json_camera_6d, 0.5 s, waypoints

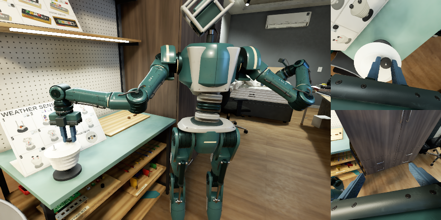R 698 -201 1166, -52 29 80, 69 -41 60, 110. L -416 126 730, -1 95 31, 100 0 2, 26. Base. Camera 504, 1 -95 -31
{"right": {"position": [0.698, -0.201, 1.166], "rotation": [-0.506, -0.862, -0.018, 0.685, -0.415, 0.599], "gripper": 0.110}, "left": {"position": [-0.416, 0.126, 0.730], "rotation": [-0.017, -0.307, 0.952, 1.000, 0.005, 0.019], "gripper": 0.026}, "base": [0.000, 0.000, 0.000]}

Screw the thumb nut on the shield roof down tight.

{"right": {"position": [0.698, -0.201, 1.165], "rotation": [-0.506, -0.862, -0.018, 0.685, -0.415, 0.599], "gripper": 0.110}, "left": {"position": [-0.417, 0.128, 0.730], "rotation": [0.850, -0.153, 0.504, 0.526, 0.265, -0.808], "gripper": 0.018}, "base": [0.000, 0.000, 0.000]}
